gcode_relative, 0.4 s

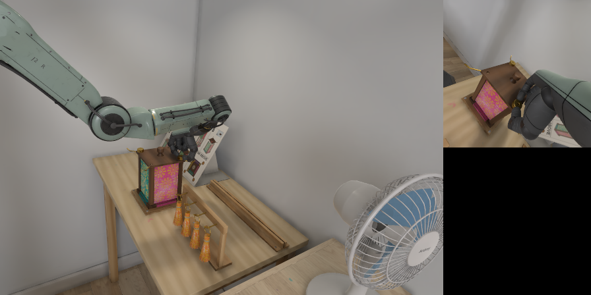R 596 226 191, -2 4 -100, -52 86 4, 8, tips 23 37 127, 24 76 129, 8 52 85, -14 48 76. Base. Camera 340 -715 660, 37 84 -39, 93 -36 10

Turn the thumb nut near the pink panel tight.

G91 G1 X0.3 Y-0.2 Z-0.2 A-0.1 B0.0 C-22.7 S5.5
M100 (thumb) -0.5 -1.9 1.1
M100 (index) 0.0 -0.1 0.8
M100 (middle) 0.0 0.1 -5.4
M100 (ring) 0.0 1.4 -4.5
